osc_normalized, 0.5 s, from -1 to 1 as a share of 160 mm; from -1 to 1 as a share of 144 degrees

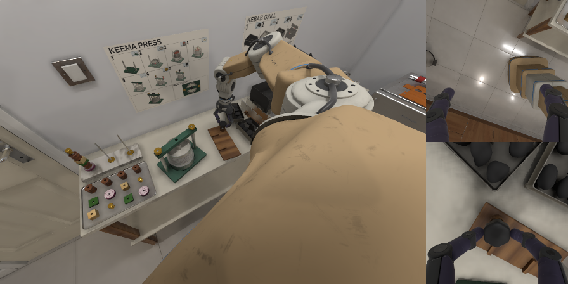R 344 -593 66, 0 0 -100, -100 7 0, 38, tips 0 -28 146, 0 27 147. L 346 417 345, 0 0 -100, 0 -100 0, 126, tips 0 75 146, 0 -74 147. Base. Head -56 52. Camera 57 -64 661, 34 -51 -79, -83 -56 0

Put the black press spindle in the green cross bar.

[0.000, 0.000, 0.000, 0.000, 0.000, 0.000, 0.69, 0.000, 0.114, -0.038, 0.000, -0.163, -0.063, 0.000, 0.000, 0.000, 0.000, 0.000, 0.000, -1.00, 0.000, 0.000, 0.000, 0.000, 0.000, 0.000, 0.000, 0.000, 0.000, 0.000, 0.000]
